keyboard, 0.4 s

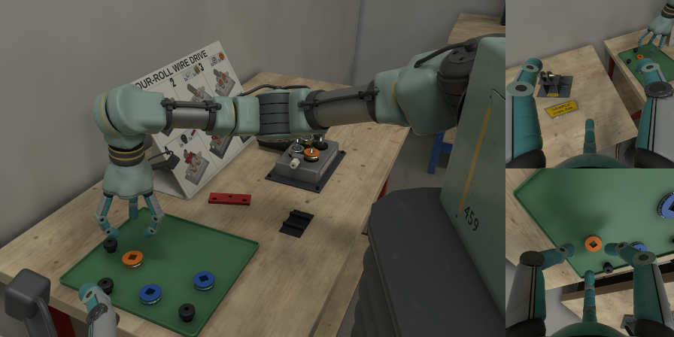R -229 533 679, -9 100 2, 14 4 -99, 52, tips 0 -34 147, 30 17 147, -30 16 147. L -176 320 207, -67 47 58, 46 -35 82, 142, tips 0 82 147, 71 -41 147, -71 -41 147. Base. Camera 624, 0 51 86, 100 0 0

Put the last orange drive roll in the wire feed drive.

R> a2 f15 s2 l1 x1 L> d1
